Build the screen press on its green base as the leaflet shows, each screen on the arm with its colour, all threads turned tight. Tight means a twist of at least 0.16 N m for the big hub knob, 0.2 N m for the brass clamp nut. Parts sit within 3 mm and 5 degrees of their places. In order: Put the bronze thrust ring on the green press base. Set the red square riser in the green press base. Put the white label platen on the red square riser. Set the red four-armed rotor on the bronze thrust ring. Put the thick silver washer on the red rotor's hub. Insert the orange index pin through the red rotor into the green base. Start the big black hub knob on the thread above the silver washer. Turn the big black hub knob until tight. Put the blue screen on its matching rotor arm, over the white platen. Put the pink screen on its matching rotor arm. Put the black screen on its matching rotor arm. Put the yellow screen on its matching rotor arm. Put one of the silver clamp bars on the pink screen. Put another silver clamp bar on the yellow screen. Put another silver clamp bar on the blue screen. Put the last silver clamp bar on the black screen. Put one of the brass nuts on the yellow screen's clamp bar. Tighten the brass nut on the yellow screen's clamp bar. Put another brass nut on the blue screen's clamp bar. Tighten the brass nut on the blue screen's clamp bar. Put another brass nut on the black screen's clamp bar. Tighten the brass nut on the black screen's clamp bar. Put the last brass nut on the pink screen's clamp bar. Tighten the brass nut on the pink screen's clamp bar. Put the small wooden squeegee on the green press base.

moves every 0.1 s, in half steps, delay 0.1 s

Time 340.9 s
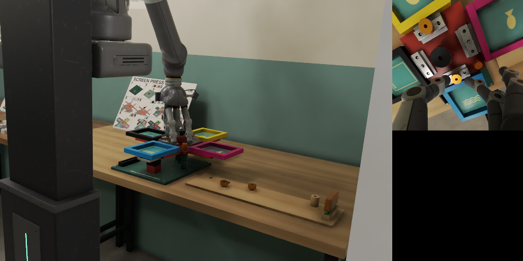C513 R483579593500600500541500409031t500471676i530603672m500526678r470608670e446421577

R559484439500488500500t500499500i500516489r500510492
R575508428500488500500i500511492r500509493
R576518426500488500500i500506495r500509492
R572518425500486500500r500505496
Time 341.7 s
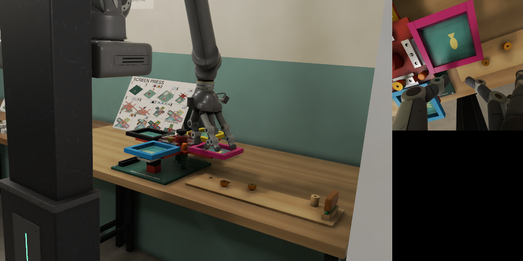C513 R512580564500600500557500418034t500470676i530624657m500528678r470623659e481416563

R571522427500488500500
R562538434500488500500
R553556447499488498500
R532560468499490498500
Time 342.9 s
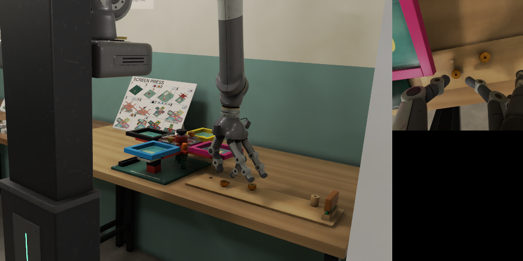C513 R530597547500600500568500426034t500470676i530624657m500528678r470623658e513431546

R497538503500498500500
R497542503500496500500
R499534502
R498520501
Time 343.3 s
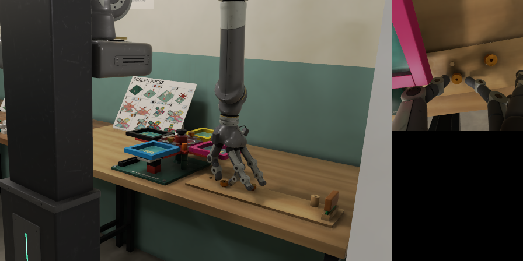C513 R530605547500600500569500428034t500470676i530624657m500528678r470623658e517437545

hold
hold
Rt500502500m500498500r500501499
Rt500505500m500495500
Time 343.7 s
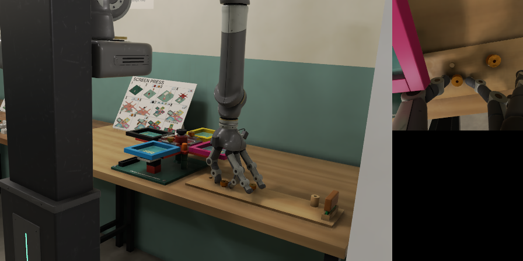C513 R529606547500600500569500428034t500470676i530624657m500528678r470623658e519439543

hold
Rt500505500m500495500
Rt500505500m500495500r500502498
Rt500505500m500495500
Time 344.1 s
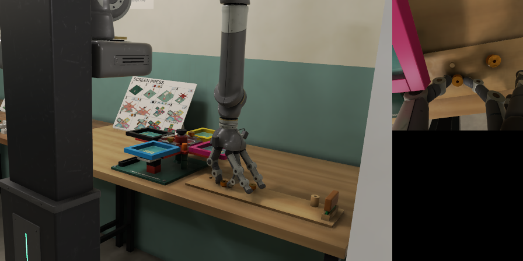C513 R529606547500600500569500428024t500475676i530624657m500522678r470623659e519439543

Rt500502499m500497499
Rt500505498i500496503m500491497r500500499
Rt500509496i500493506m500484493r500496503
Rt500511496i500492506m500482493r500493506
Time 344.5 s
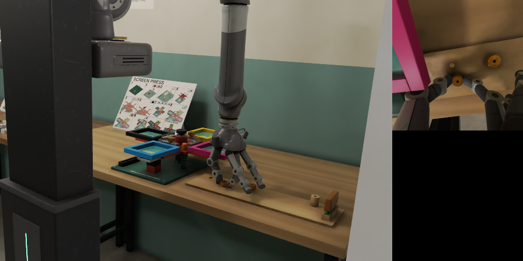C513 R529606547500600500569500428021t500477676i530622659m500521678r470620661e519439543

Rt500512496i500492506r500494505
R500496500i500492506r500495503
R500492500i500492505r500496503
R500486500t500511496i500492505r500498502
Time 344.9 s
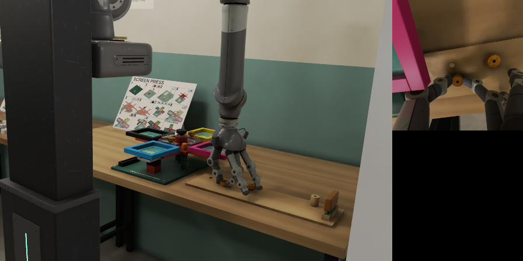C513 R530606547500600500569500428020t500477675i530612666m500520678r470609670e519439543

R500482500i500492505
R498478501i500492505
R499478498i500492505r500498501
R500484500i500492504r500496502
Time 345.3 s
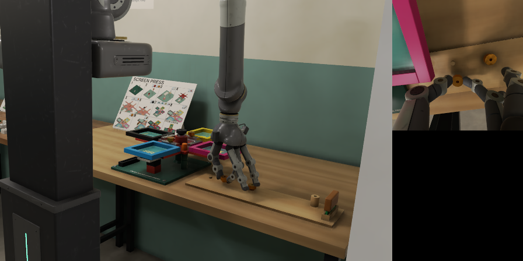C513 R529602547500600500569500428020t500477675i530602673m500520678r470608670e517435544

hold
Ri500496502r500496502
Rr500495503
hold
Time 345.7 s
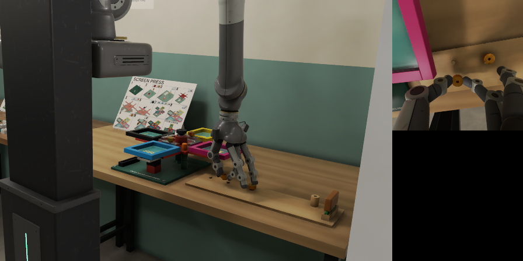C513 R529600548500600500569500428020t500477675i530596676m500520678r470603673e515433545

hold
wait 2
R499500498
hold
R500500500
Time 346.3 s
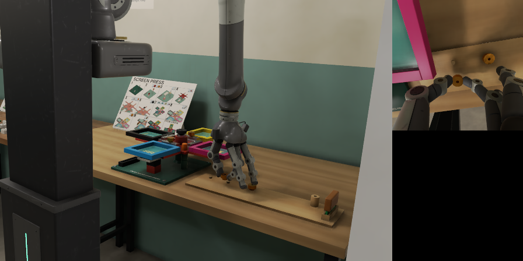C513 R529600547500600500569500428020t500477675i530595677m500520678r470600675e515433545

hold
R500488500500494500500
R500456500500476500500
R499426502500458500500
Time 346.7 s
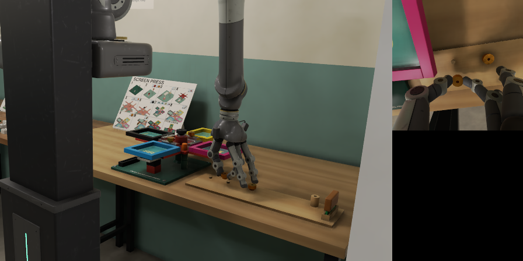C513 R530598547500600500572500431020t500477675i530595677m500520678r470599675e515433545

R494410508500442500500
R485410519500432500500
R470422540499428502500
R455442559499428502500
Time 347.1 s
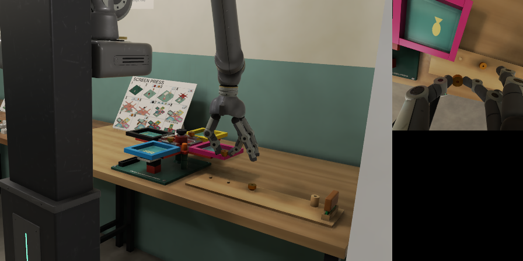C513 R527579550501600501595500470020t500477675i530595677m500520678r470599675e502417546

R445468574498428501500
R440486580498428501500
R441490584498428501500
R441490584500430500500
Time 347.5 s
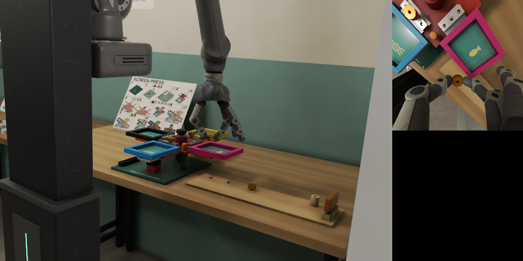C513 R515572567500600500597500525020t500477675i530595677m500520678r470599675e487410553

R439492582500430500500
R440492582501428502500
R440492582501430502500
R440492582500430500500
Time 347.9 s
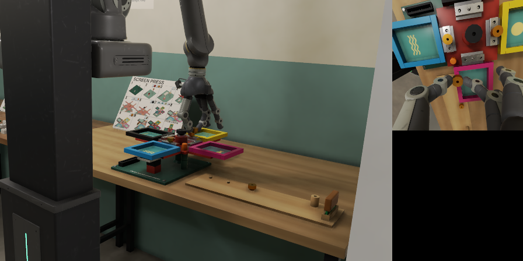C513 R501570585500600500569500573020t500477675i530595677m500520678r470599675e476409559

R440492580500430500500
R440492582500430500500
R440494582500430500500
R443504577500430500500
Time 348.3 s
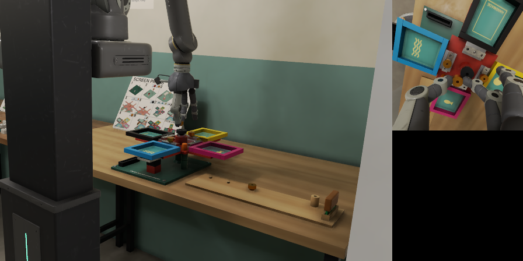C513 R488569603500600499521501598020t500477675i530595677m500520678r470599675e467411565

R449528569502432499500e485536535
R463546552502440501500e496546537
R483550526501458502500e508544529
R497540505502478499500e513530517
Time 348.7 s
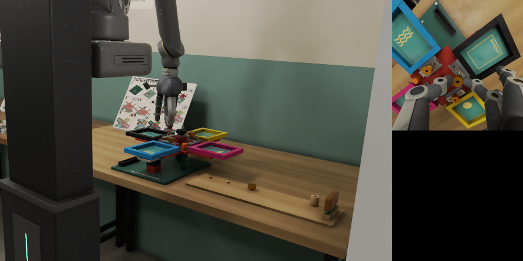C513 R478576616500600499472501596020t500477675i530595677m500520678r470599675e464418572

R501520498502492499500
hold
hold
hold
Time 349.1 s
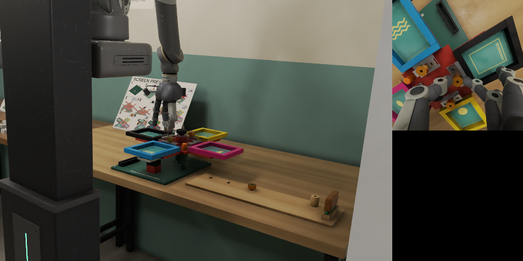C513 R478580616500600500466500594020t500477675i530595677m500520678r470599675e465422574

R500502500
R501504502
R501506502
R500508500
R500512500
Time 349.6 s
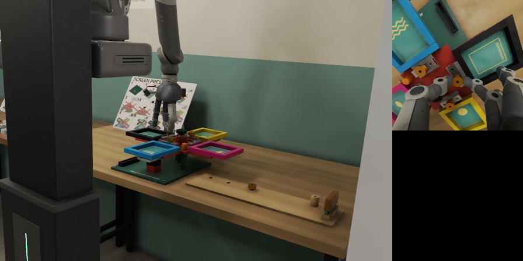C513 R478581617500600500466500594020t500477675i530595677m500520678r470599675e466423575

R500512500
R499508498
hold
R499504498
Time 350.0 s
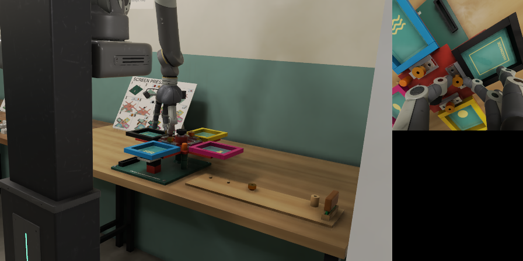C513 R478583617500600500466500594019t500477675i530595677m500520677r470599675e466424576

hold
hold
R498504501500544500500
R498504501500588500500
R498504501500604500500
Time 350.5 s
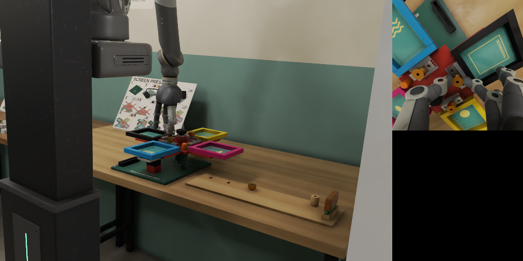C513 R478583617500600500479500598019t500478675i530595677m500520677r470599675e465425576

R498504501500604500500t500508498m500487496
R498504501500604500500t500503499m500495499
R498504501500598500500t500499500m500501500
R498504501500560500500t500498500m500502500
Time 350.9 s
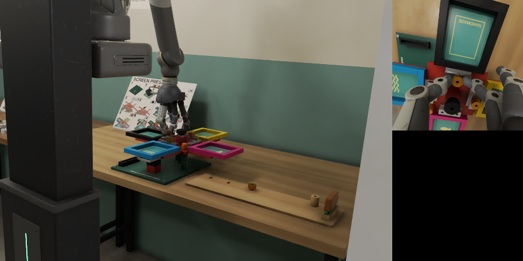C513 R478583617500600500555500584020t500477676i530595677m500521678r470599675e456425578

R498502501500520500500t500497500m500503500
Rt500497500
R499500498
Ri500513493m500502500r500511493
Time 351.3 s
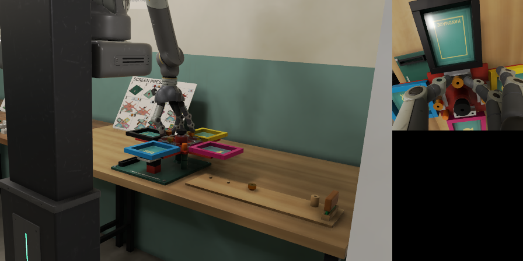C513 R478583617500600500575500566026t500474676i530595677m500524678r470599675e453426579

Rt500499500i500517491r500514491
R502490499500474500500t500499500i500517490r500515490
R504474501500430500500i500514490r500515489
R505470503501400502500t500501500i500514489m500498500r500512490
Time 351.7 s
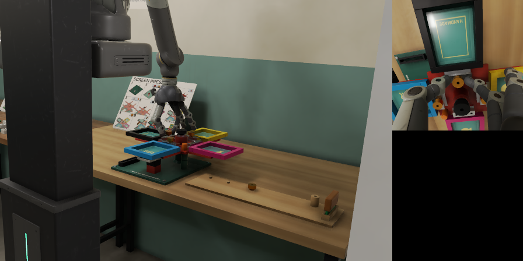C513 R478583617500600500570500572029t500473676i530611668m500525678r470612667e454425579

R502484501498390501500t500505499i500507494m500492498r500505496
R500498500498388501500t500502500i500506495m500498500r500504497
R498502501500390500500t500506499i500499501m500492498r500498501
R498500501500390500500t500501500i500502498m500499500r500501499e533500491
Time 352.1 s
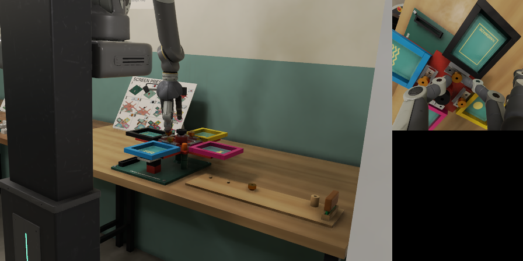C513 R478579617500600500495500600023t500475675i530622659m500521677r470623658e463422575

R498498499500390500500t500500501i500501499m500502501r500503497
R498500499500392500500r500503497
R499500498500392500500r500505496
R501500496500390500500
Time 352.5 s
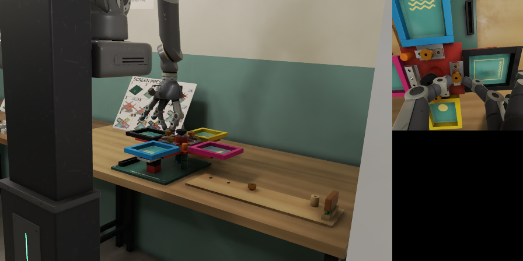C513 R478579617500600500421500561022t500476676i530624658m500521678r470621660e471422572

R501500496500390500500
R499502498500390500500
R499502498500390500500r500502498
R501504498500392500500t500506500m500495500r500501499e536512487
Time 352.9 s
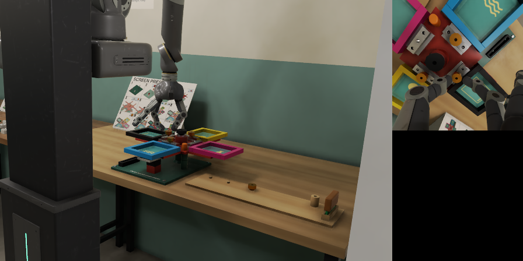C513 R478579616500600500402500480023t500476676i530624657m500522678r470624658e480423569

R501504498498392501500
R500502500500416500500t500506500m500495500
R500502500500462500500t500500499m500495500
Rm500495500
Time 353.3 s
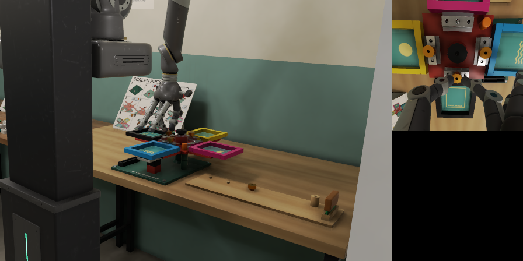C513 R478579616501600500444500417014t500480676i530624657m500518678r470623659e488425566

Rt500503499m500498499
Rt500508498i500497503m500494497r500499500
R500502500501526502500i500495504r500498502
R498502501501570502500i500495504r500498502
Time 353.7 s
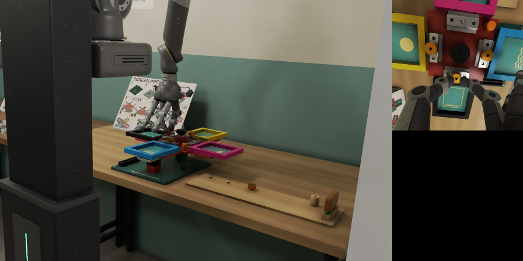C513 R478579616501600500447500415010t500481676i530624658m500515677r470622660e488426566

R498502501500602500500t500504499i500495504m500495498r500499501
R499502502500612500500t500503499i500492506m500494498r500497502
R501502502500614500500t500504499i500492506m500493497r500496503e456492519
R501502502498612501500i500492505m500492497r500496503
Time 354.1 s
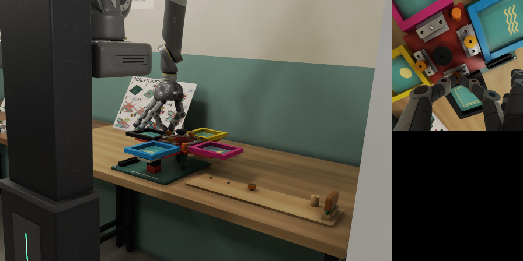C513 R477579617500600500406500467004t500486674i530617664m500512676r470618663e482424569

R501502502498614501500t500505498i500493504m500491496r500494504
R502504501500612500500t500506498i500493504m500490496r500493505
R502504501500612500500t500507497i500492505m500489495r500493504
R502502499500612500500i500492504m500487494r500493504
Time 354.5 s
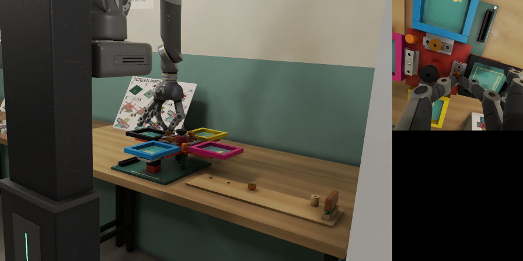C513 R478579617500600500413500550003t500486674i530607670m500513677r470611668e473422572

R502502499500612500500t500508497i500492504r500494504
R502502499500612500500i500494503r500492504
R502502499500614500500
R502502499500614500500e453504516
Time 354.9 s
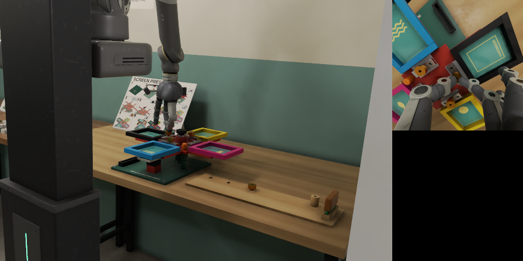C513 R478579617500600500480500598003t500486674i530598675m500513677r470603673e465422575

R501502498500612500500i500498501r500496502
R501502498500612500500
R501502498500612500500
R499502498499612498500
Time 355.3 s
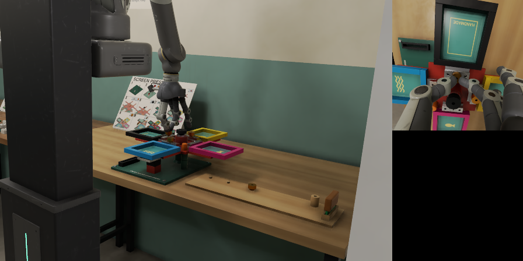C513 R479579617499600500562500579003t500486674i530595676m500513677r470596676e455423577

R499502498499612498500
R499502498500612500500
R499502498500612500500
R499502498500612500500
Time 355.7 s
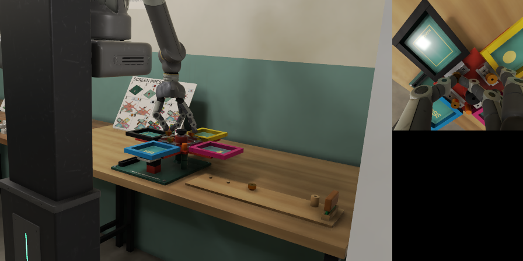C513 R479579617500600500600500505003t500486674i530595676m500513677r470595676e445425580

R498502499499612498500
R498502499499614498500
R498502499500612500500
R498502499500612500500e438536508
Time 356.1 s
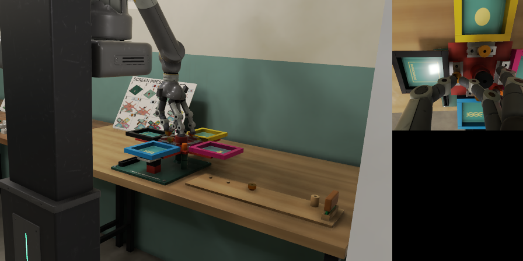C513 R479579616500600500569500428003t500486674i530595676m500513677r470595676e433430582

R498502499499612498500
R496504501499612498500
R496504501500612500500
R498502501500608500500
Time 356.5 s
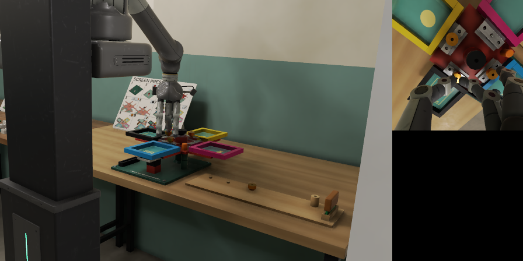C513 R478580616500600500490500400003t500486674i530595676m500513677r470595676e420437583

R499502502500606500500t500506497i500502499m500488495r500501499
R499504502500608500500t500500499i500513493m500496498r500512493
R499502502500590500500t500492501i500524485m500506501r500520489
R501502502500548500500t500489502i500521486m500510502r500522486
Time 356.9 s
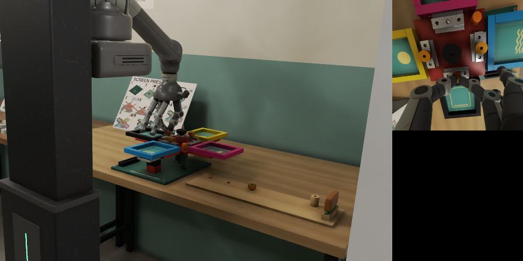C513 R478580616500600500420500440003t500486674i530599674m500512676r470598674e411445583

Rt500489502i500515489m500511502r500516488
R500502500t500490502i500508494m500506501r500506495
Ri500505496
R500498500500484500500t500499500i500503497
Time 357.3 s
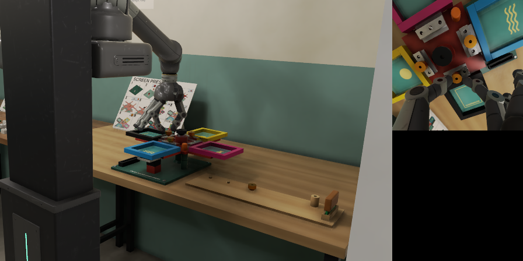C513 R478580616500600500409500458024t500475676i530621659m500522678r470617663e409448583

R502494499500442500500t500502500r500505496
R501494498500408500500r500505496
R501496498500396500500r500504496
R504498499500394500500
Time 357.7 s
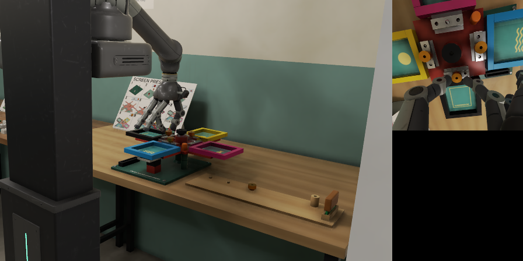C513 R478579616500600500433500426025t500475676i530624657m500523678r470622659e413443583

R502498499500392500500r500503497
R502500499500390500500i500500501r500503497e543472498
R502500499500390500500
R502500499500390500500i500500501
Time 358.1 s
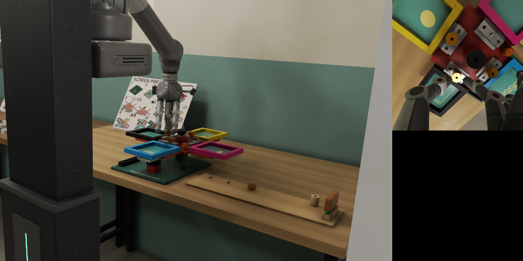C513 R478579616500600500511500401024t500475676i530625656m500523678r470621660e423435582

R502498501500390500500r500503497
R502498501498392501500
R502498501498392501500i500501499r500503497
R503500503500390500500r500503497
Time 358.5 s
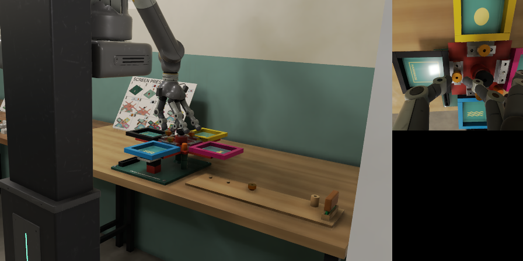C513 R479579616500600500582500443023t500475676i530623658m500521678r470619662e434429581

R501500502501390502500i500502498r500503497
R501500502501390502500r500506494
R501500502500390500500
R499500502500390500500
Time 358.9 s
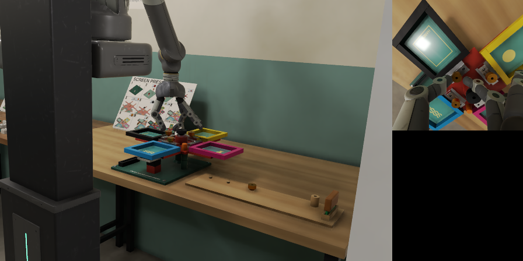C513 R479579617500600500597500525024t500475676i530623659m500522678r470618663e447424579

R498500501500390500500
R498500501500392500500i500503497
R498498501498392501500
R498498501498390501500
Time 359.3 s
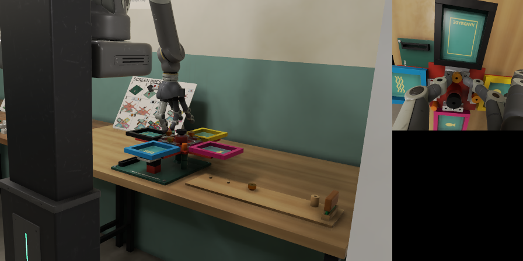C513 R478579617500600500544499590024t500475676i530623659m500522678r470619662e457422576

R498500501501390502500
R498500499501392502500
R499500498500392500500
R498500499500390500500
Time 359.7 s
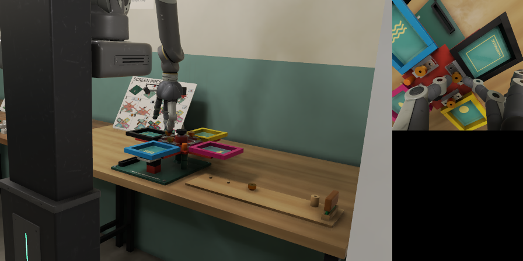C513 R478579617500600500462500592024t500475676i530622659m500522678r470619662e467422574

R497500497500390500500e530502489
R499500496500392500500
R499500498500392500500
R501502498500390500500
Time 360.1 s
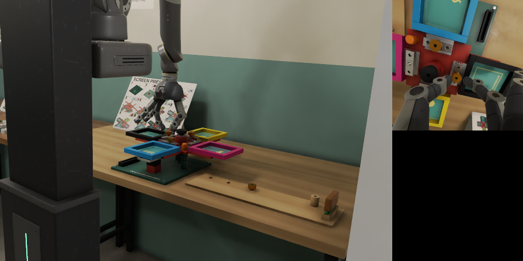C513 R477579617500600500405500531024t500475676i530622659m500522678r470619662e474422571

R501502498500390500500
R501502498500392500500t500506500i500502498m500495500
R501504498500390500500
R501504498500402500500t500506500m500495500
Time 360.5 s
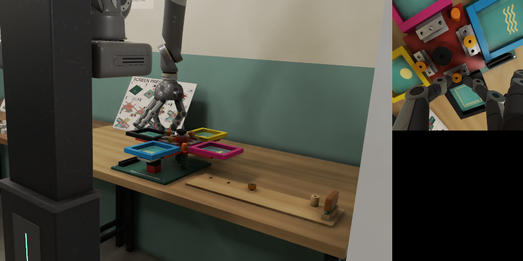C513 R478579616500600500414500449022t500476676i530622659m500522678r470619662e483424568

R502502499500442500500t500506500i500503497m500495500
Rt500505500m500495500
Rt500502499m500498499
Rt500507497i500502498m500491496r500504497
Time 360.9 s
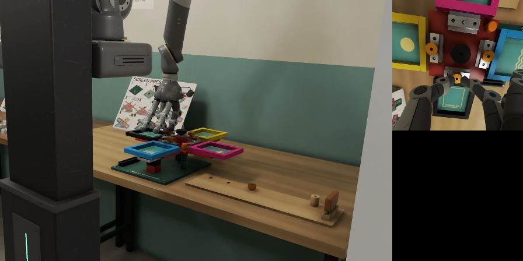C513 R478579616500600500448500415011t500482677i530621660m500516679r470619662e488426566

R499504498500512500500t500508497i500499501m500489496r500501499
R499504498500554500500t500508497i500497503m500490496r500498502
R498504501500594500500i500496503m500489496r500495504
R499504502500610500500t500507497i500495504m500488495r500493506
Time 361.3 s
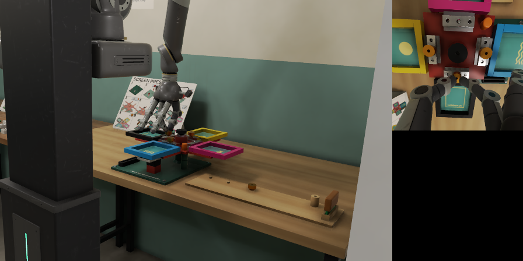C513 R478579616500600500434500425004t500486675i530619662m500513677r470619662e486425567

R499504502500614500500t500508497i500495504m500487495r500494505e457492519
R501504502501614502500t500509497i500494504m500486495
R501504502501614502500i500496503m500485494r500497502
R501504502500614500500t500510496i500497502m500484493r500497502
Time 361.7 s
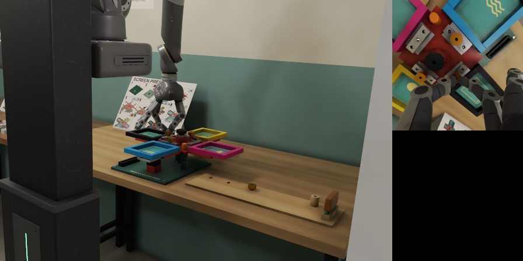C513 R478579617500600500400500500004t500486675i530612667m500513677r470612667e478423570

R501504502498614501500i500496503r500497502
R502504501500614500500i500497502r500496503e457500517
R502504501500614500500
R502504501500612500500
